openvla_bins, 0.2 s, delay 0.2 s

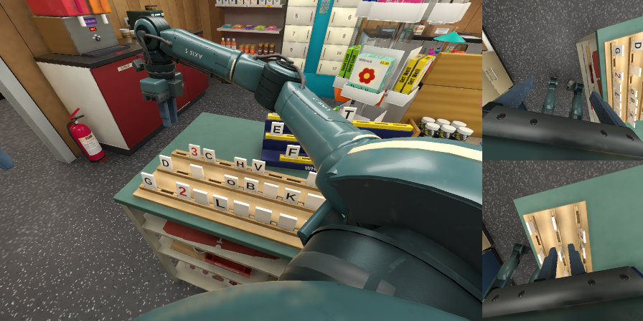R -203 -115 544, -5 79 61, 30 -57 76, 22. L -363 25 222, 0 75 66, 73 -45 51, 110. Base. Head -43 41. Camera 472, 0 -75 -66

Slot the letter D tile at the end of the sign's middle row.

121 149 141 128 128 128 51 128 128 128 128 128 128 255 128 128 128 128 128
